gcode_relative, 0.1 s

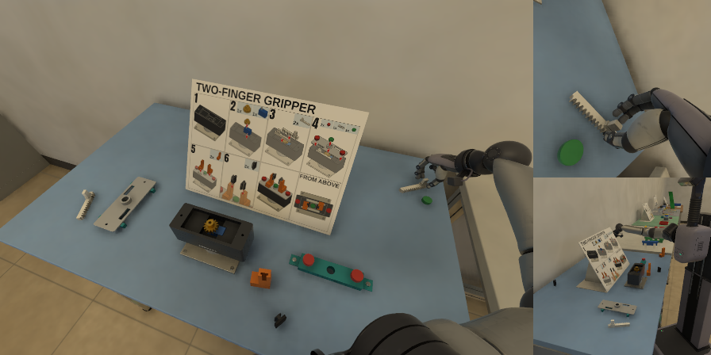R 377 -604 29, 0 0 -100, 99 -11 0, 22, tips 12 22 105, 20 57 105, 5 57 105, -8 34 55. Base. Head -20 49. Camera 123 -30 538, 62 -22 -75, -34 -94 0

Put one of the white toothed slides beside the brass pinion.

G4 P0
